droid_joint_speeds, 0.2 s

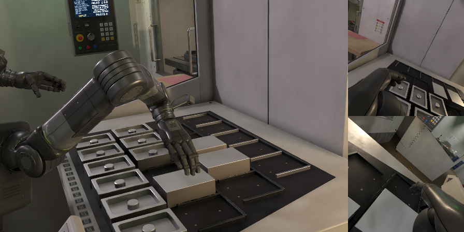R joints 14 129 -13 117 100 -101 148, 293 -532 919, -6 -7 -100, -65 -75 10, 96, tips 15 -27 114, 21 120 115, 4 121 116, -12 122 112, -28 117 92. L joints 77 36 -23 125 79 -75 81, 445 39 1096, -10 -87 -48, -97 19 -12, 96, tips 15 12 123, 21 -106 124, 4 -106 125, -13 -107 122, -28 -104 102. Torso joints 150. Camera -634 -923 1373, 88 39 -29, 38 -92 -7

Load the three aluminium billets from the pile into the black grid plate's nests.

[-0.09, -0.08, -0.04, 0.06, -0.08, 0.09, 0.12, 0.00, 0.000, 0.000, 0.000, 0.000, 0.000, 0.000, 0.000, 0.000, 0.000, 0.000, 0.000, 0.000, 0.000, 0.000, 0.000, 0.00, 0.00, 0.00, -0.01, 0.00, 0.00, 0.00, 0.00, 0.000, 0.000, 0.000, 0.000, 0.000, 0.000, 0.000, 0.000, 0.000, 0.000, 0.000, 0.000, 0.000, 0.000, 0.000, 0.000]
